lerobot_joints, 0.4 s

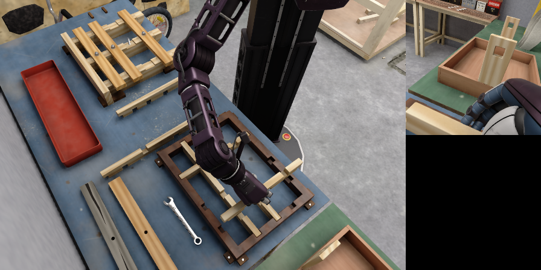R joints 23 38 -25 73 83 -61 -25, 489 -197 144, -24 40 -88, 86 50 0, 13, tips 13 25 105, 20 51 105, 5 51 105, -8 36 47, -18 35 43. Torso joints 830. Base. Camera 779 -386 875, -55 6 -84, 11 99 1
{"j1.pos": 23.3, "j2.pos": 37.7, "j3.pos": -24.7, "j4.pos": 73.3, "j5.pos": 83.4, "j6.pos": -61.5, "j7.pos": -25.2, "grip.pos": 17, "thumb_x.pos": 12.6, "thumb_y.pos": 25.2, "thumb_z.pos": 104.6, "index_x.pos": 20.2, "index_y.pos": 51.3, "index_z.pos": 105.1, "middle_x.pos": 5.0, "middle_y.pos": 51.0, "middle_z.pos": 105.3, "ring_x.pos": -8.2, "ring_y.pos": 35.9, "ring_z.pos": 46.7, "little_x.pos": -18.5, "little_y.pos": 34.9, "little_z.pos": 42.9, "t1.pos": 830.4, "forward.pos": 0.0, "left.pos": 0.0, "turn_left.pos": 0.0}

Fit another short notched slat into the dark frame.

{"j1.pos": 24.0, "j2.pos": 32.1, "j3.pos": -24.8, "j4.pos": 59.9, "j5.pos": 84.5, "j6.pos": -58.5, "j7.pos": -37.0, "grip.pos": 0, "thumb_x.pos": 13.4, "thumb_y.pos": 38.5, "thumb_z.pos": 100.8, "index_x.pos": 18.5, "index_y.pos": 46.0, "index_z.pos": 103.4, "middle_x.pos": 5.1, "middle_y.pos": 44.5, "middle_z.pos": 102.0, "ring_x.pos": -8.2, "ring_y.pos": 36.0, "ring_z.pos": 46.5, "little_x.pos": -18.2, "little_y.pos": 34.9, "little_z.pos": 42.9, "t1.pos": 830.4, "forward.pos": 0.0, "left.pos": 0.0, "turn_left.pos": 0.0}
